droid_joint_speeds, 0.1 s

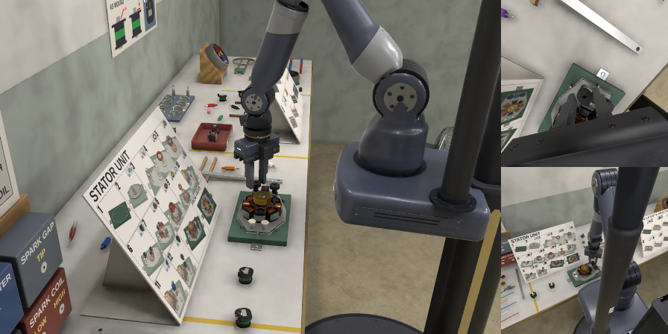R joints 3 46 116 0 18 -146, 376 -14 866, 0 0 -100, -60 -80 0, 31. Torso joints 587. Base. Camera 148 1086 1483, 19 -87 -46, -97 -22 2

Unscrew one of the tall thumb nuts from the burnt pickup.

[0.04, 0.01, 0.03, 0.10, -0.12, 2.06, 0.64, 0.000, 0.000, 0.000, 0.00]
